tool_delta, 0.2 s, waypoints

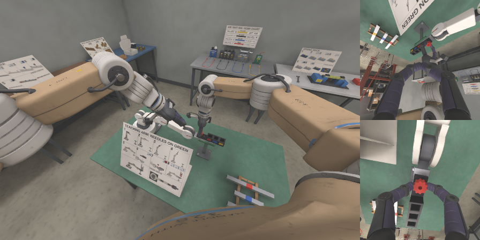R 120 558 438, 1 100 1, 29 -1 96, 23, tips 0 -20 145, 0 20 146. L 13 364 343, 55 80 22, -40 3 91, 0, tips 0 8 146, 0 -1 145. Base. Camera 760, 0 72 70, 100 0 0

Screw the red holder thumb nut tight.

R499499500500500500485t500522491i500467484 L500500500t500470481i500537470 B500500500
